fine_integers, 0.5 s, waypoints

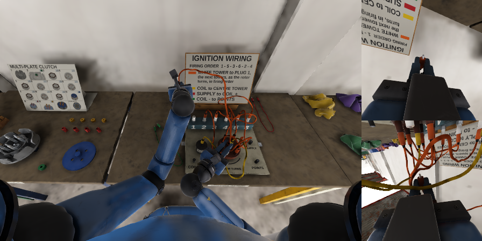R 378 -195 194, 70 -71 -4, 71 70 -4, 13. L 635 8 299, 93 7 -35, -11 99 -9, 13. Base. Head 0 52. Camera 104 -1 710, 62 0 -79, 0 -100 0
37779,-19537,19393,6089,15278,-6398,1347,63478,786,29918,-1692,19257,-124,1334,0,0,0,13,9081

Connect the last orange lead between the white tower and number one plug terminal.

39401,-22062,11254,6249,14815,-6286,0,61414,-7614,22084,2003,15865,-2029,44,5,4,-1,17,9082
